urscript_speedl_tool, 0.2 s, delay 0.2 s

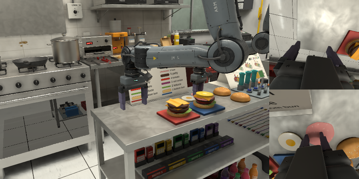R 371 431 1243, 0 100 0, 80 1 59, 38. L -15 330 841, 0 100 0, 86 0 50, 94. Base. Camera 1246, -1 30 95, 100 3 0

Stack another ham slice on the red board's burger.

speedl(in_tool([0.000, 0.000, 0.000, -0.01, 0.00, 0.00]), a=5) # right
rq_move(178) # right
speedl(in_tool([0.000, 0.000, 0.000, 0.00, 0.00, 0.00]), a=5) # left
rq_move(1) # left
set_base([0.000, 0.000, 0.00])
